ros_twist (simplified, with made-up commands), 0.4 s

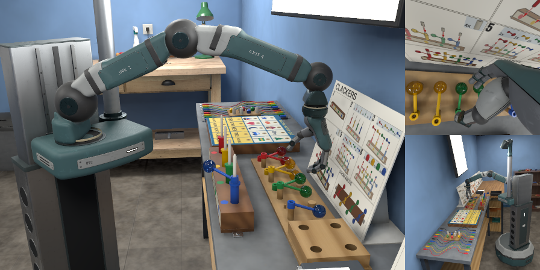R 489 447 109, -59 -15 -79, 77 19 -61, 65, tips 15 7 124, 24 87 126, 6 87 125. Base. Camera 1101 -461 541, -71 63 -32, 67 74 -2

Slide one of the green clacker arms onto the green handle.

twist: {linear: {x: 0.014, y: 0.017, z: -0.010}, angular: {x: 0.00, y: -0.01, z: -0.15}}
gripper: {position: 0.065}
thumb: {thumb_x: 0.000, thumb_y: 0.000, thumb_z: 0.000}
index: {index_x: 0.000, index_y: 0.000, index_z: 0.000}
middle: {middle_x: 0.000, middle_y: 0.000, middle_z: 0.000}
cmd_vel: {linear: {x: 0.000, y: 0.000}, angular: {z: 0.000}}
